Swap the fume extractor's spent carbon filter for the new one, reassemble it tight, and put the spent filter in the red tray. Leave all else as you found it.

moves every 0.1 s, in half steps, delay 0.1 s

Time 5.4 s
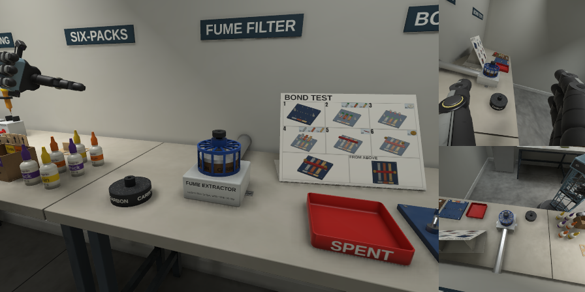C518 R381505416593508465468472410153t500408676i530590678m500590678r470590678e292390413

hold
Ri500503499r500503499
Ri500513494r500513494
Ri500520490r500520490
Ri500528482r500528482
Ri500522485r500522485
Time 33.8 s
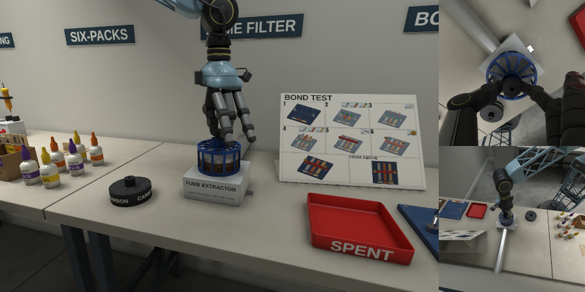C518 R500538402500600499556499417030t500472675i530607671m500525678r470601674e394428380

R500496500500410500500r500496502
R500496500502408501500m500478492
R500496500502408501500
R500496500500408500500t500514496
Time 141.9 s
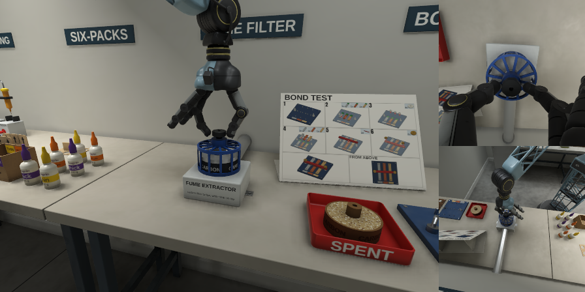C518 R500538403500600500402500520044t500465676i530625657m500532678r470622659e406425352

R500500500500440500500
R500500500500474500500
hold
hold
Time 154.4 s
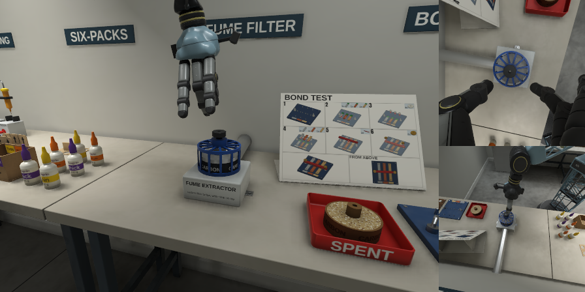C518 R493518399521597507484511402073t500451676i530623658m500547678r470623659e371407393

R456476481502482486500
R469484486502488490500
R486492492501494494500
Rr500504496
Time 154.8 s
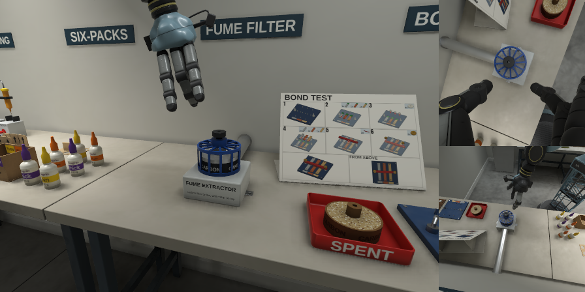C518 R484513396531594513499513401074t500450676i530625657m500548678r470622659e361391388

hold
hold
hold
hold
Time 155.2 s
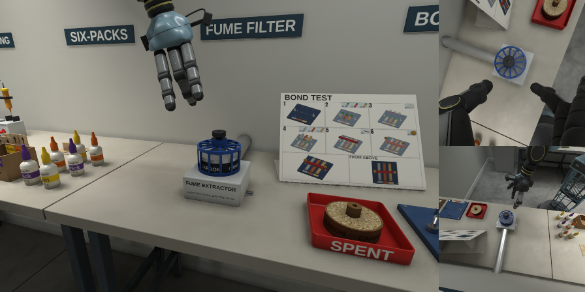C518 R483512396532594513500513401075t500450676i530625657m500548678r470622659e361390387

hold
hold
hold
hold
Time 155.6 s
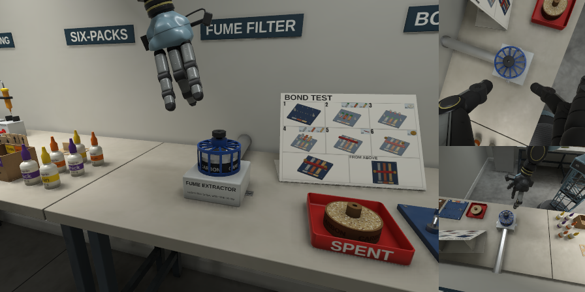C518 R483512396532594513500513401075t500450676i530625657m500548678r470622659e361390387

hold
hold
hold
hold
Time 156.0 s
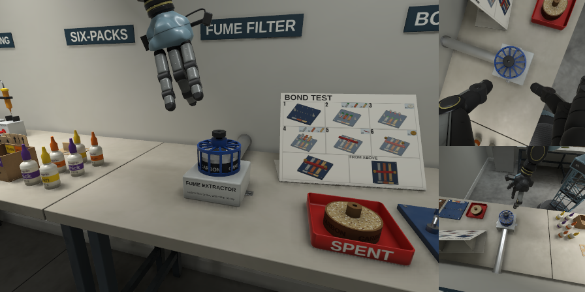C518 R483512396532594513500513401075t500450676i530625657m500548678r470622659e361390387

done
